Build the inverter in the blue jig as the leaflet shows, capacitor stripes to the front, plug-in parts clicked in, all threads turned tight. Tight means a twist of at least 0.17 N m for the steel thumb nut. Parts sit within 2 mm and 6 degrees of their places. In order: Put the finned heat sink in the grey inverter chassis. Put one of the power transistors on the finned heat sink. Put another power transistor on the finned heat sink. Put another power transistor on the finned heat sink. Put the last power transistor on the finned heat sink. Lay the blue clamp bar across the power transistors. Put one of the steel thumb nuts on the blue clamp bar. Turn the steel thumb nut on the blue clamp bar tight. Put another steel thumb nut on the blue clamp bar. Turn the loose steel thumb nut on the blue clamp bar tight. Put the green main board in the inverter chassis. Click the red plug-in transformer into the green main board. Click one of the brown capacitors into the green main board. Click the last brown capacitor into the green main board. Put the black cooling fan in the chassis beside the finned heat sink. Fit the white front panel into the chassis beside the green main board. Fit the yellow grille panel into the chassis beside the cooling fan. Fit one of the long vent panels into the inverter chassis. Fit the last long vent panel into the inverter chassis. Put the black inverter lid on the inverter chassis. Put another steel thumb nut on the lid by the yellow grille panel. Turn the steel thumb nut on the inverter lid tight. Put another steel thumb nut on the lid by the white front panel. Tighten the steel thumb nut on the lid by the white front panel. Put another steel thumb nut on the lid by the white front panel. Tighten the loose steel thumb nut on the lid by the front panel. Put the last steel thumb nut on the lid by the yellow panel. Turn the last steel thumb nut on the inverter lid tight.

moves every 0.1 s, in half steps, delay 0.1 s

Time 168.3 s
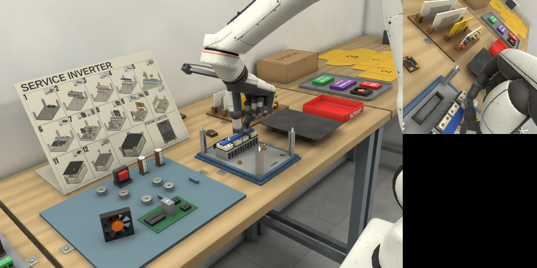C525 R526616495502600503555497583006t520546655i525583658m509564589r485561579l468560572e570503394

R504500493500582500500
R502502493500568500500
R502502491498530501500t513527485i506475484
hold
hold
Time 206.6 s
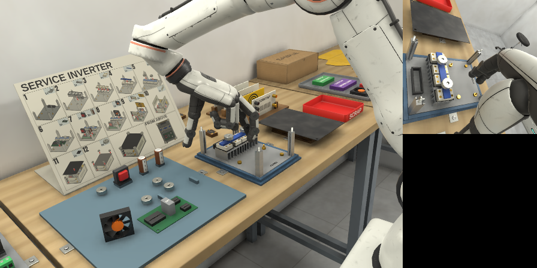C525 R506608469503600499600497509136t521485675i534648677m509647678r486557594l469555584e550513402

R478484452500482500500t500510501i500493501m500490500
R464486427501474502500t500515501i500488500m500487500
R457494415501470502500t500514500i500493499m500487500
R453500408501466502500t500512500m500487500
R449504402499464502500t500512500i500495499m500487500
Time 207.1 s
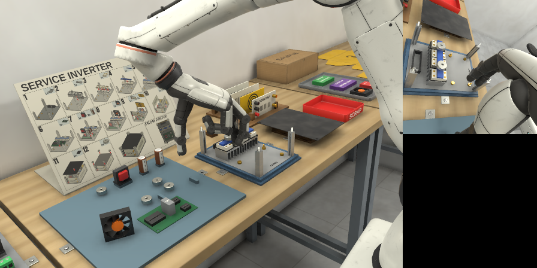C525 R499606455503600500596497527114t521500677i533635679m509636678r486557594l469555584e552509393

R450504404499464502500t500515500i500489500m500488500
R452506406499464502500t500513500i500488500m500488500
R455506409498466501500t500511500i500488500m500488500
R457508417496470501500t500509500i500489500m500488500
R467508435497476503500t500509500i500488500m500488500
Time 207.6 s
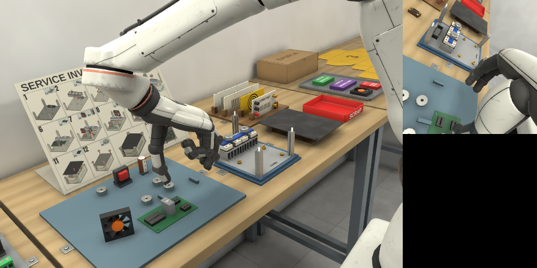C525 R485608430502600501582498558079t521519677i533622678m509616678r486557594l469555584e553506381

R477508455497482503500t500508500i500488500m500488500
R488506472497490503500t500508500i500488500m500489500
R494504485498494501500t500509500i500488500m500488500
Rt500509500i500488500m500496500
Rt500508500i500495500m500495500
